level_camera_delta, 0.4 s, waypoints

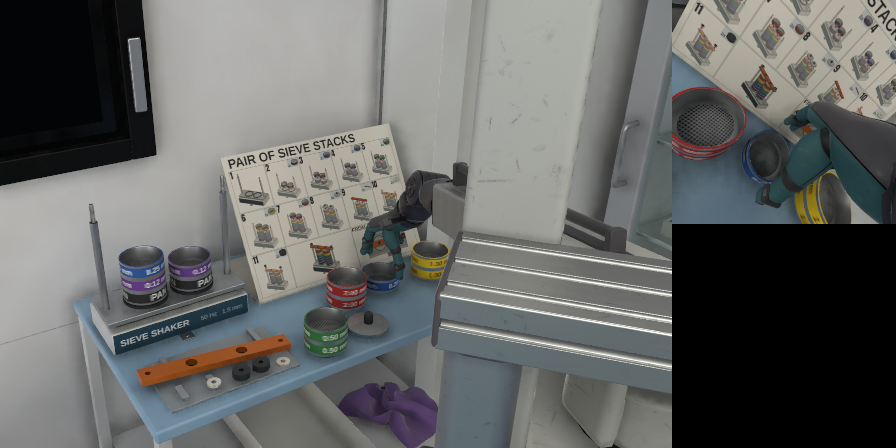R 109 756 1338, 0 100 1, -55 0 84, 93, tips 15 -10 122, 24 104 119, 6 105 123, -8 31 79, -18 32 71. Base. Camera 814, 1 45 89, 100 -2 0

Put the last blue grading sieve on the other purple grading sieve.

R498533499t500500500i500500500m500499500r500500500l501500500 B500500500
